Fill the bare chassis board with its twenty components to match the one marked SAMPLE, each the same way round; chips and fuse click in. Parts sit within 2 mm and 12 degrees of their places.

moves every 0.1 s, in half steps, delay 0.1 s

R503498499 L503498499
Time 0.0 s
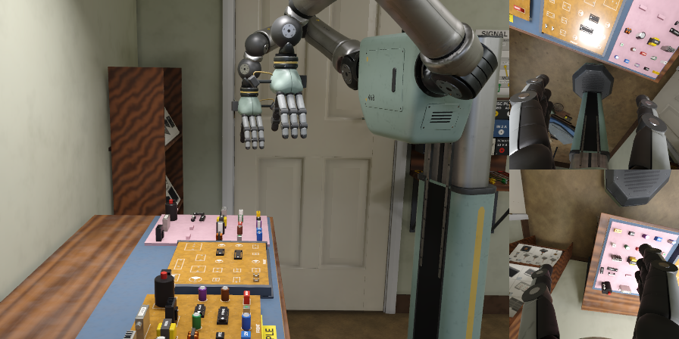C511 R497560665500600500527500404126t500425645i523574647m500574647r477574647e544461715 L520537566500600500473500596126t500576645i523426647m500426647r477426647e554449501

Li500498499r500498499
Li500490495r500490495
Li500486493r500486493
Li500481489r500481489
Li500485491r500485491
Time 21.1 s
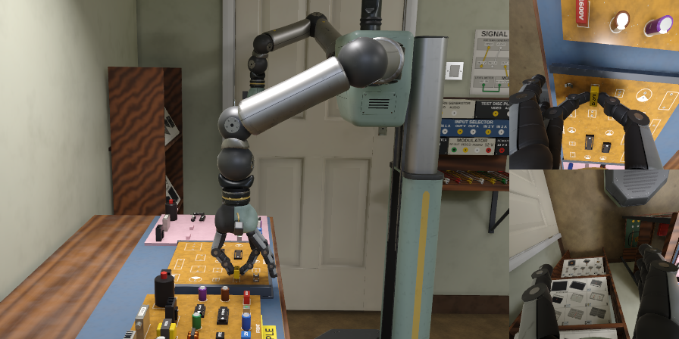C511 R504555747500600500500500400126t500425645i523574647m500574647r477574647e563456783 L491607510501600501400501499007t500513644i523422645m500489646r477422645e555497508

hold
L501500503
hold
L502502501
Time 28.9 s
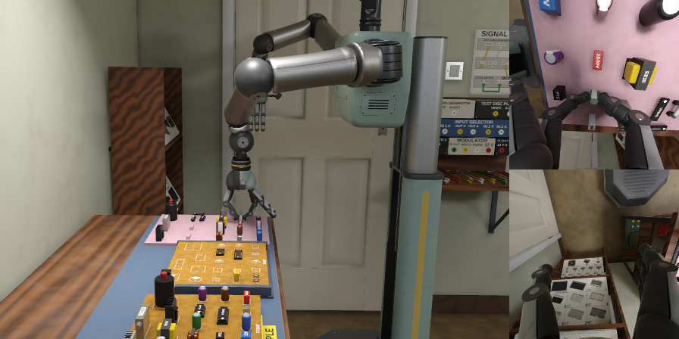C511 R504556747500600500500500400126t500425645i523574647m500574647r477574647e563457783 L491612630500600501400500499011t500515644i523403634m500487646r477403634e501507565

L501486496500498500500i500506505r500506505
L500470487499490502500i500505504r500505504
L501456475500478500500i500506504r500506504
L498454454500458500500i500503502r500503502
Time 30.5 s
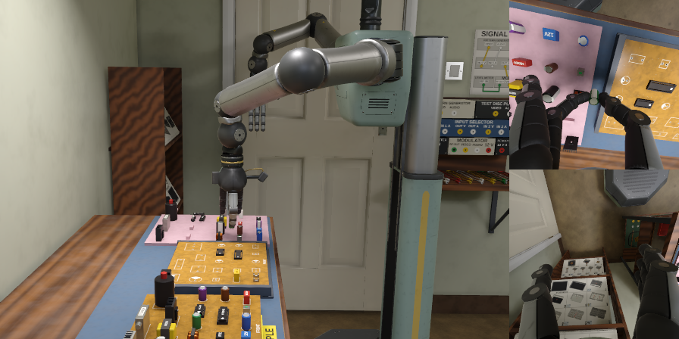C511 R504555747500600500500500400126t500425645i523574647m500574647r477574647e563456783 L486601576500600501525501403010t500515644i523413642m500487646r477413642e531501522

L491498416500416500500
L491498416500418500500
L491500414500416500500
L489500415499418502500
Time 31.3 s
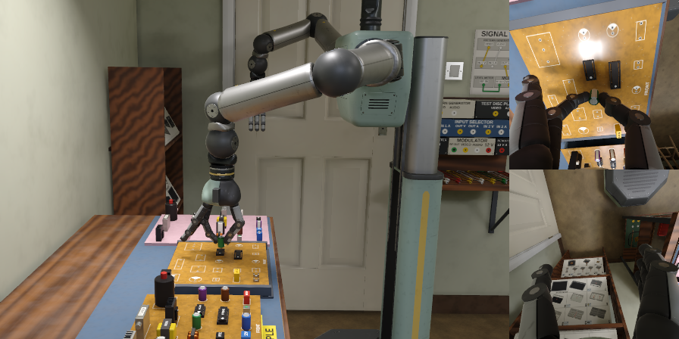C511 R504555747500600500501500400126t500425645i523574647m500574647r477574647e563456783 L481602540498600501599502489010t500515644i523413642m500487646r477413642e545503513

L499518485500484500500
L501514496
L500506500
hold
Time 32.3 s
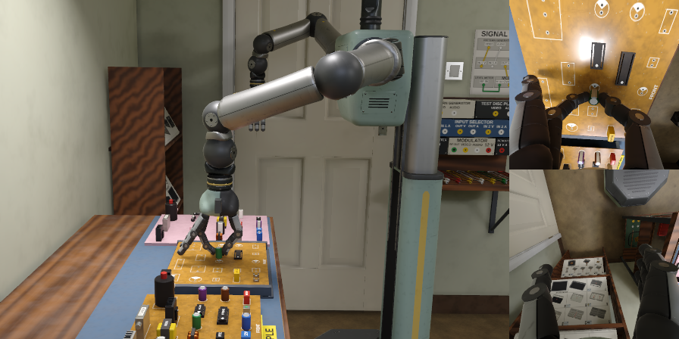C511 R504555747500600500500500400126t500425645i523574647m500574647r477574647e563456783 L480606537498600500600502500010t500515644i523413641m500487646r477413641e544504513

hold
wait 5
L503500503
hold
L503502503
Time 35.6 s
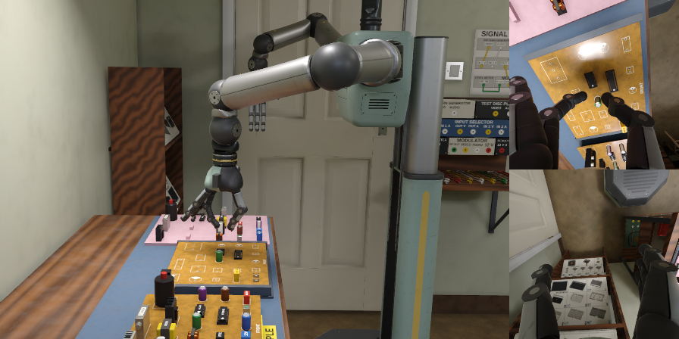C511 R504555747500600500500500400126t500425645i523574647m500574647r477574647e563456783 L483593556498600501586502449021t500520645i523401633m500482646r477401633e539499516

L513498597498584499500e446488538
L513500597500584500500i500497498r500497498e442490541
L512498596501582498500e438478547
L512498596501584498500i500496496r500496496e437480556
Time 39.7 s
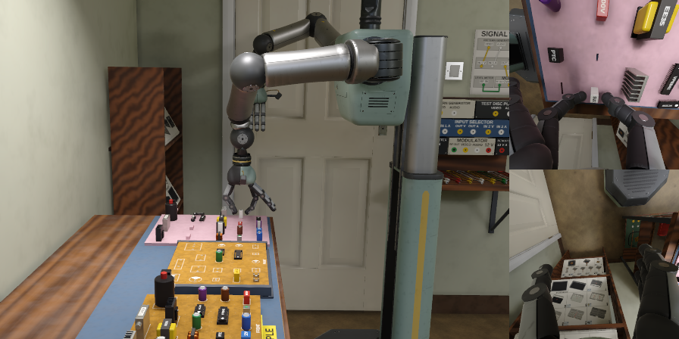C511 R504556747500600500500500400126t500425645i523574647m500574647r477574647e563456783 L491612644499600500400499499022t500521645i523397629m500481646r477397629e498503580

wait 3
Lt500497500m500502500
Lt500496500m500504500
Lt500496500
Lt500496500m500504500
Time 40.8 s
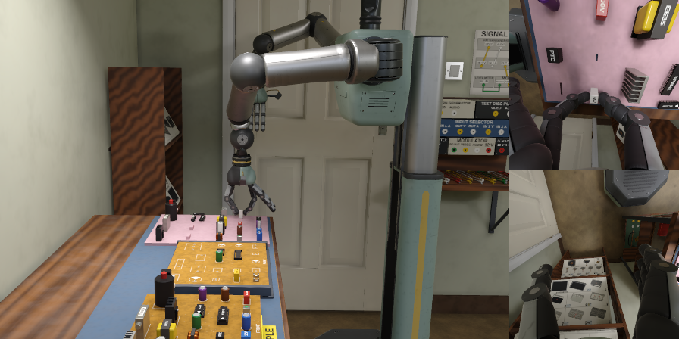C511 R504555747500600500500500400126t500425645i523574647m500574647r477574647e563456783 L491612644499600500400499499010t500514645i523397629m500487646r477397629e498503580

Lt500492497i500505504m500513495r500505504
Lt500490496i500506505m500515494r500506505
L503494499i500506505r500506505
L503488499i500506505r500506505
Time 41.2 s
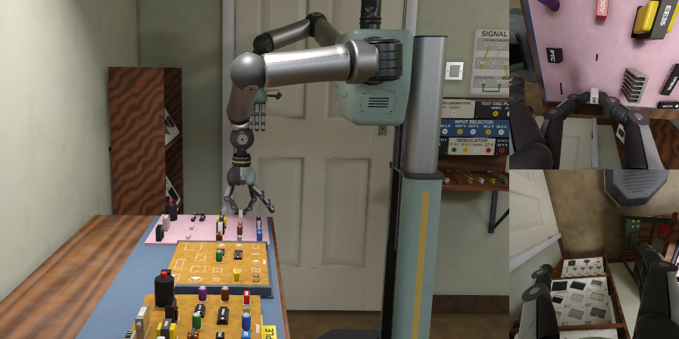C511 R504556747500600500500500400126t500425645i523574647m500574647r477574647e563456783 L491612644499600500400499499007t500513644i523403634m500489646r477403634e498503580

L500472487i500507505m500514494r500507505
L500452470i500507504r500507504
L498442442i500507504r500507504
L494446406i500507504r500507504
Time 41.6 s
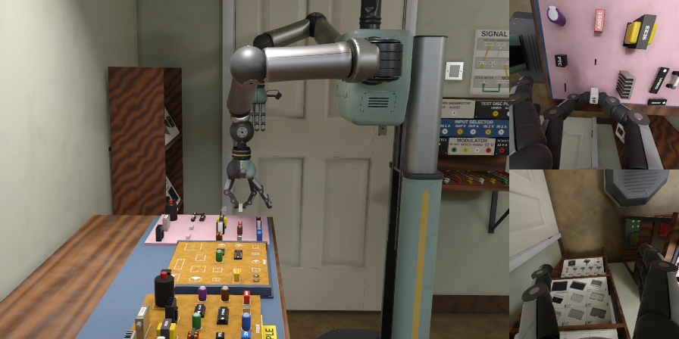C511 R504556748500600500500500400126t500425645i523574647m500574647r477574647e563456783 L490603638499600500400499499007t500513644i523412639m500489646r477412639e499497573

L491462379i500507504r500507504e532464390
L492482367i500507504r500507504e543474390
L492494365i500506503r500506503e552482389
L493498363e560488396
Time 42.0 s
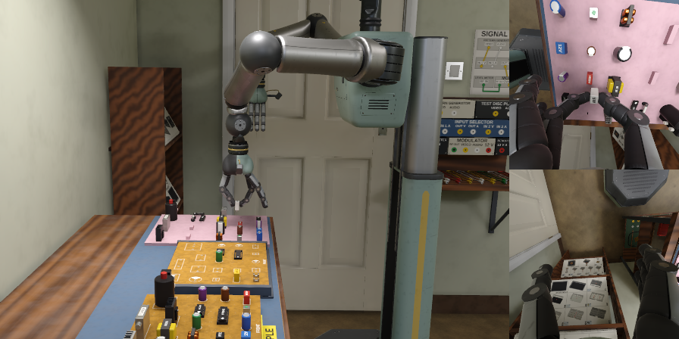C511 R504555747501600500501500400126t500425645i523574647m500574647r477574647e563456783 L488598610499600501400499499007t500513644i523419644m500489646r477419644e508491547

L492500365e565492405
L492500367e568496414
L490496364e571496422
L492500365e568502436
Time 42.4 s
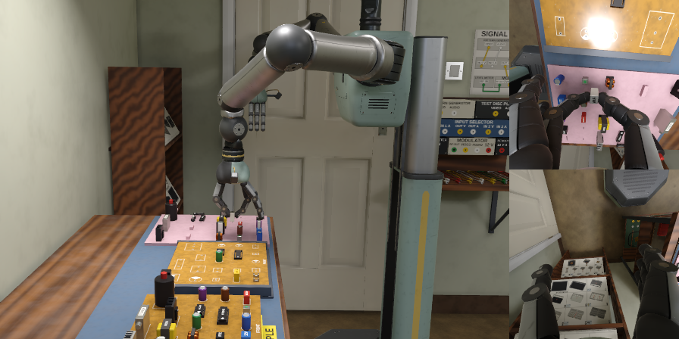C511 R504555747500600500500500400126t500425645i523574647m500574647r477574647e563456783 L486598581499600501400499500007t500513644i523421644m500489646r477421644e524489528

L494500361499500497500e572516439
L491498362e569516447
L491500362e560508458
L492500365e550502469
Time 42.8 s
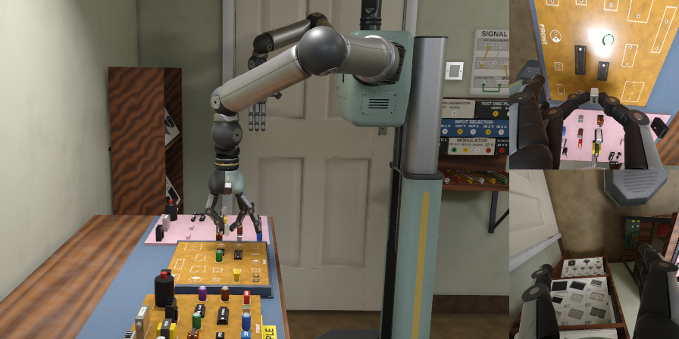C511 R504555747500600500501500400126t500425645i523574647m500574647r477574647e563456783 L483598550500600501400500500007t500513644i523421644m500489646r477421644e539492515

L491500369e538502478
L490500366e527500484
L493504376e513504494
L495514394e503516497
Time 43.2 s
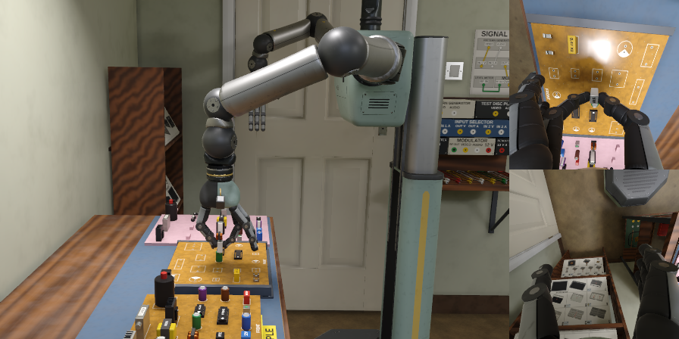C511 R504555747500600500501500400126t500425645i523574647m500574647r477574647e563456783 L481599521500600501400500500007t500513644i523421644m500489646r477421644e546492512

L497522422e497524503
L497528461e488518504
L499526485
L501514496
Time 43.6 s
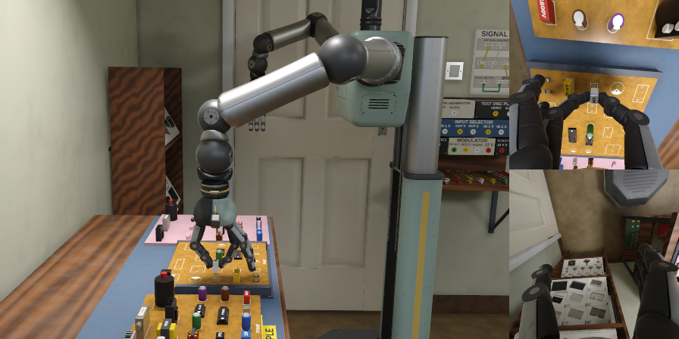C511 R504555747500600500500500400126t500425645i523574647m500574647r477574647e563457783 L480605510500600501400500500007t500513644i523421644m500489646r477421644e545496512

L502506501
hold
hold
hold
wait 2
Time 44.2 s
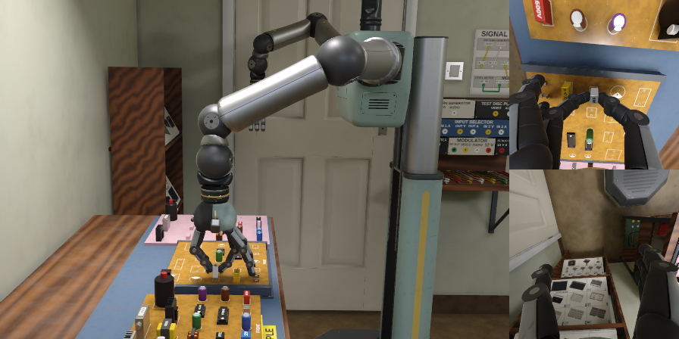C511 R504555747500600500501500400126t500425645i523574647m500574647r477574647e563457783 L480606510500600500400500500007t500513644i523421644m500489646r477421644e545497512

L502496505
hold
L501498503
hold
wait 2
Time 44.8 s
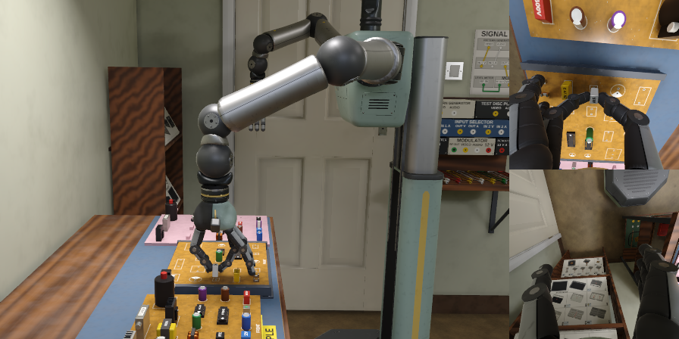C511 R504555747500600500500500400126t500425645i523574647m500574647r477574647e563457783 L480606510500600500400500500007t500513644i523421644m500489646r477421644e545497512

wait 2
L504498501
L506498502
L504500501
L502502501
L502504501
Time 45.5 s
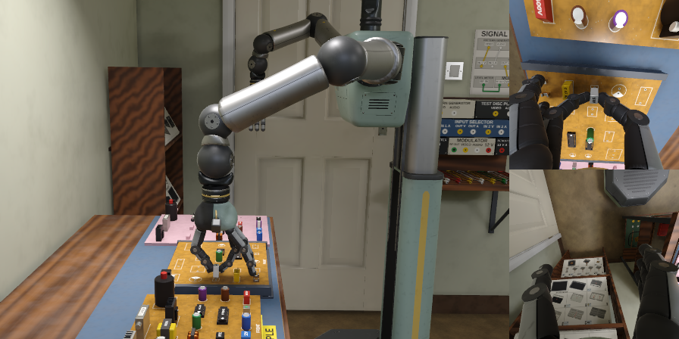C511 R504555747500600500500500400126t500425645i523574647m500574647r477574647e563457783 L480606510500600500400500500007t500513644i523421644m500489646r477421644e545497512

L502504501
L502504501
hold
hold
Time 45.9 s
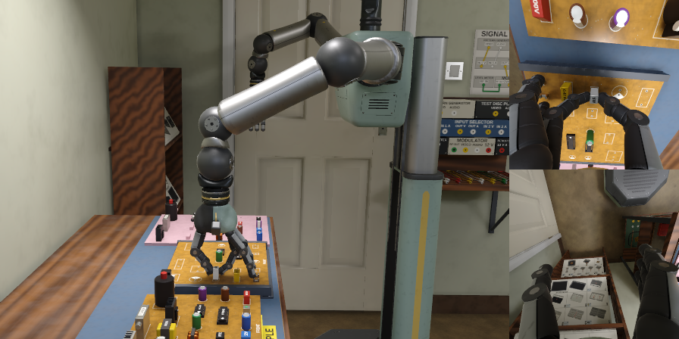C511 R504555747500600500500500400126t500425645i523574647m500574647r477574647e563457783 L480607510500600500400500500007t500513644i523421644m500489646r477421644e545497512

hold
L502502501t500495498m500507497
Lt500499500m500501500
L502500501t500501500m500499500
Lt500501500
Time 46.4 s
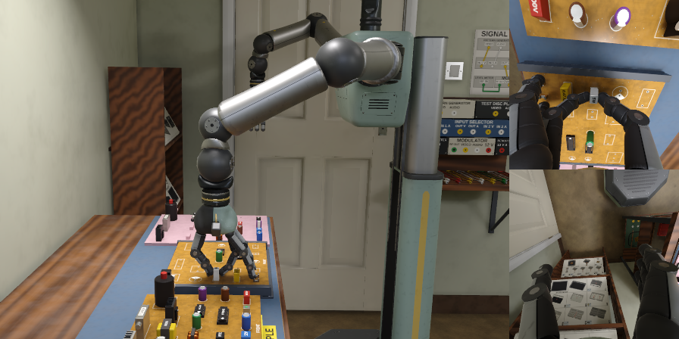C511 R504555747500600500500500400126t500425645i523574647m500574647r477574647e563457783 L480608510500600500400500500009t500514645i523421644m500487646r477421644e545497512

Lt500501500m500499500
L502496501t500501500
L502490501t500505500i500498499m500495500r500498499
L500482504t500507500i500488494m500494500r500488494
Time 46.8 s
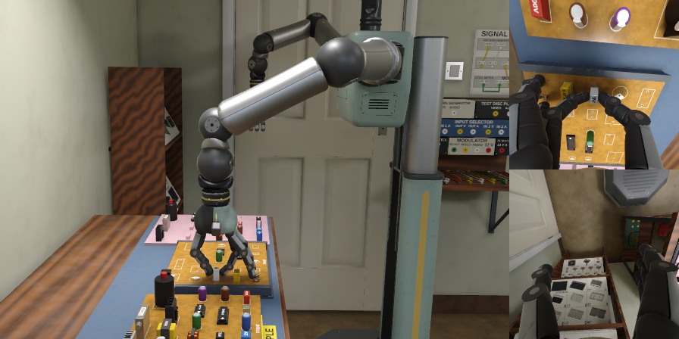C511 R504555747500600500500500400126t500425645i523574647m500574647r477574647e563457783 L480607510500600500400500500013t500516645i523421644m500485646r477421644e545497512

L494468517i500486492r500486492
L482456536i500487492r500487492
L463454565i500487491r500487491
L448464594i500490492m500499500r500490492
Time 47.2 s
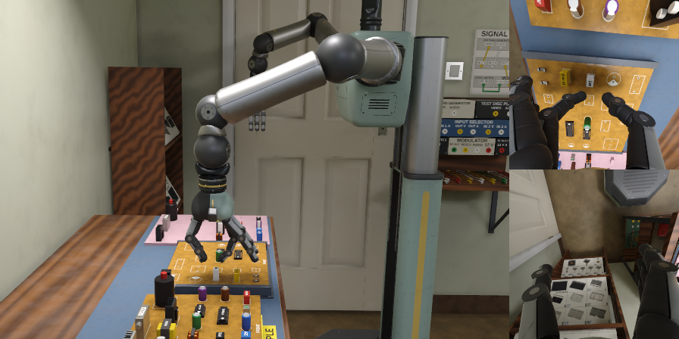C511 R504555747500600500500500400126t500425645i523574647m500574647r477574647e563456783 L476599519499600501400499500023t500522645i523404635m500480646r477404635e542494514

L438480609
L434492616i500497497r500497497e418494555
L434496616e416496565
L433496618e417502574
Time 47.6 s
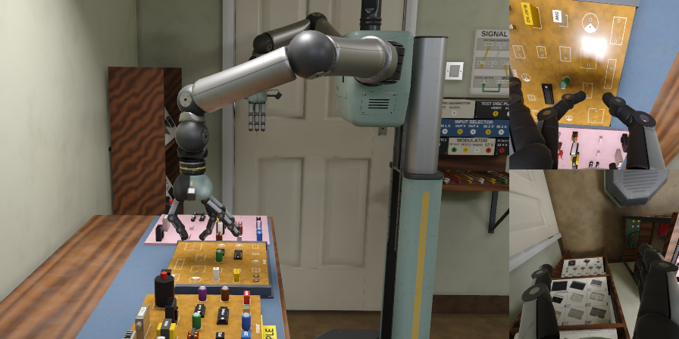C511 R503555747500600500500500400126t500425645i523574647m500574647r477574647e563456783 L461596544500600500400500500024t500522645i523398630m500480646r477398630e526493525

L436498617e421508582
L435498619i500499500r500499500
L436500615
L437502613501500503500
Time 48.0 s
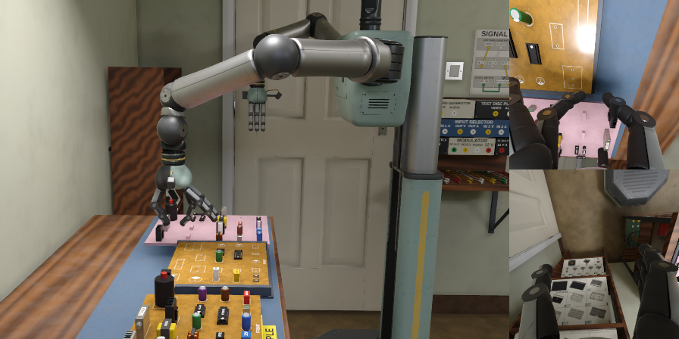C511 R504555747500600500501500400126t500425645i523574647m500574647r477574647e563456783 L447596569500600500400500500024t500522645i523397629m500480646r477397629e510495544

L443508603
L455518581
L471526551
L489530524
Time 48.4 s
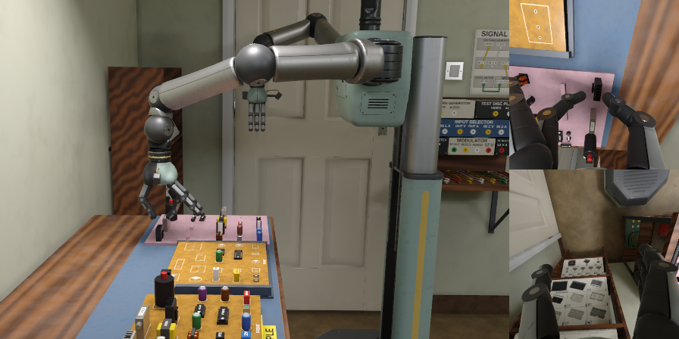C511 R504556748500600500501500400126t500425645i523574647m500574647r477574647e563456783 L436600588500600501400500500024t500522645i523397629m500480646r477397629e501500564

L498522506
L501510498
hold
L503500499
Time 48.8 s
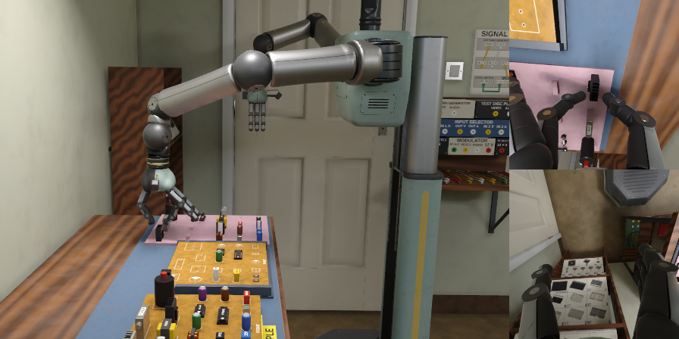C511 R504555747500600500501500400126t500425645i523574647m500574647r477574647e563456783 L435604589499600501400499500024t500522645i523397629m500480646r477397629e501502566

hold
hold
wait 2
L504498495
hold
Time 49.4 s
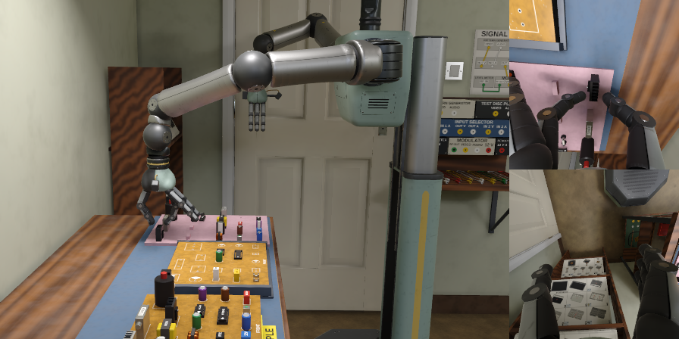C511 R504555747500600500500500400126t500425645i523574647m500574647r477574647e563456783 L435604589499600501400499500024t500522645i523397629m500480646r477397629e501502566

hold
L505498498
hold
hold
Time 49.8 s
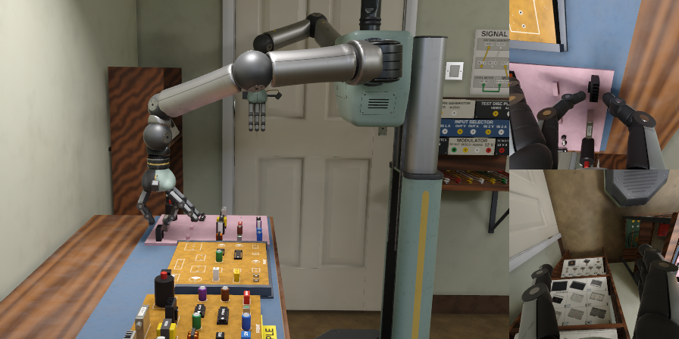C511 R504556747500600500500500400126t500425645i523574647m500574647r477574647e563456783 L436604588499600501400499500024t500522645i523397629m500480646r477397629e501502565

hold
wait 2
L500504500
L500510500
L502516501
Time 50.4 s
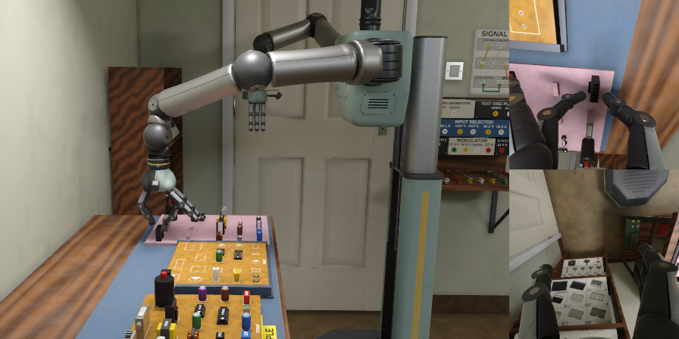C511 R504555747500600500500500400126t500425645i523574647m500574647r477574647e563456783 L435605589499600501400499500024t500522645i523397629m500480646r477397629e501503566

L503520499
L503516499
L503508499500500500500
hold
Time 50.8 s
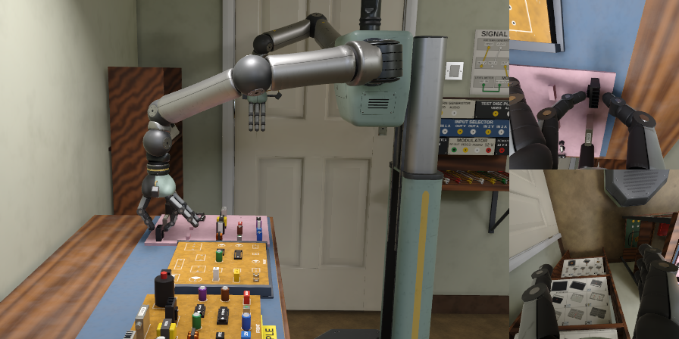C511 R504555747500600500501500400126t500425645i523574647m500574647r477574647e563456783 L435608589499600501400499500024t500522645i523397629m500480646r477397629e501505568

hold
L503498499
hold
Lt500499500m500501500
Lt500496500m500504500
hold
Lt500496500m500504500
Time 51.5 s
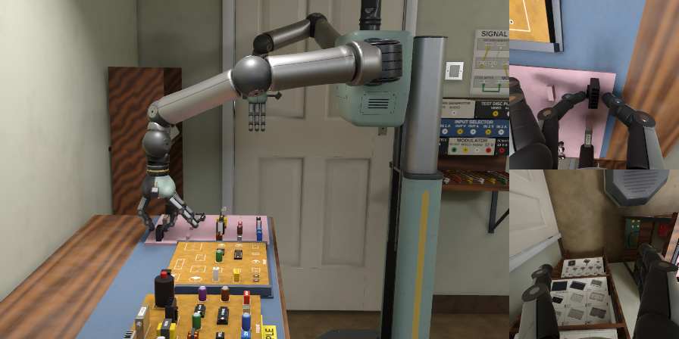C511 R504555747500600500500500400126t500425645i523574647m500574647r477574647e563456783 L435608589499600501400499500021t500520645i523397629m500482646r477397629e501505568

Lt500496500m500504500
Lt500496500m500504500
Lt500499499m500502499
Lt500496498i500503502m500508497r500503502
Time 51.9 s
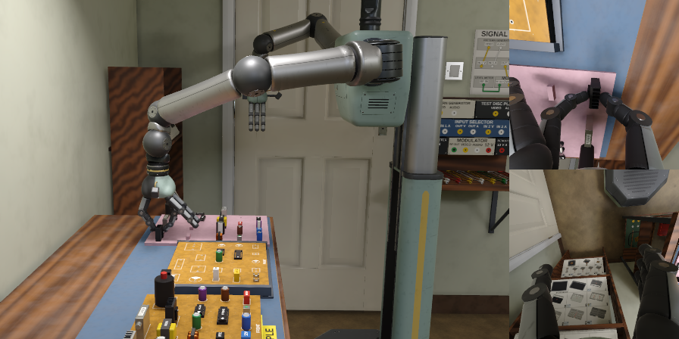C511 R504555747500600500500500400126t500425645i523574647m500574647r477574647e563456783 L435608589500600501400500499014t500517645i523397629m500484646r477397629e501505568

Li500504504r500504504
L503494499t500495499i500506505r500506505
L504486495t500495499i500506505m500507498r500506505
L510468484t500494498i500505504m500509497r500505504
L522454470t500494498i500505504m500511496r500505504
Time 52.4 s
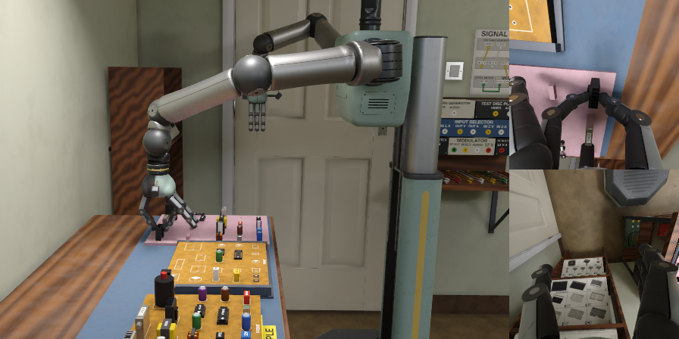C511 R504556747500600500500500400126t500425645i523574647m500574647r477574647e563456783 L436606588500600501400500499011t500515644i523404635m500487646r477404635e501503565

L544454444t500493497i500504503m500512495r500504503
L562460418t500492497m500513495
L573474401501500498500t500491497i500502501m500515494r500502501e551472397
L577490396t500490496i500503502m500516493r500503502e560480407
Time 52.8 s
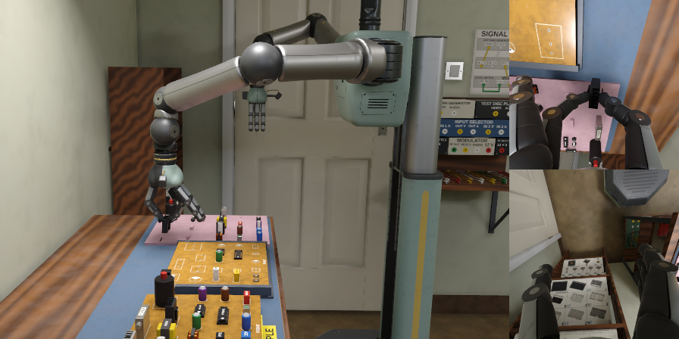C511 R504555747500600500501500400126t500425645i523574647m500574647r477574647e563457783 L445597574499600501400499499010t500515644i523408638m500487646r477408638e510496544

L578498392i500504503m500517493r500504503
L577500396t500489496i500505503m500518492r500505503
L567506410501500498500i500503502r500503502
L554512428
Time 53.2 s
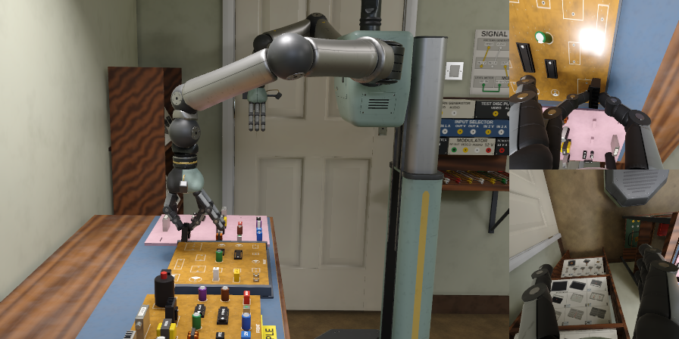C511 R504555747500600500500500400126t500425645i523574647m500574647r477574647e563457783 L462597551500600501400500499010t500515644i523413641m500487646r477413641e526494525

L534516455i500502501r500502501
L517518478i500501500r500501500
L507514494
L503508499i500502501r500502501
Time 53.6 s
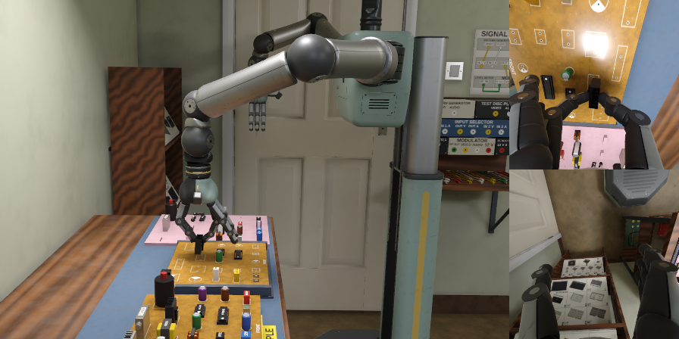C511 R504555747500600500500500400126t500425645i523574647m500574647r477574647e563456783 L468601543500600501400500500010t500515644i523415642m500487646r477415642e531496521

Li500504502r500504502
hold
hold
L502498501i500503501r500503501
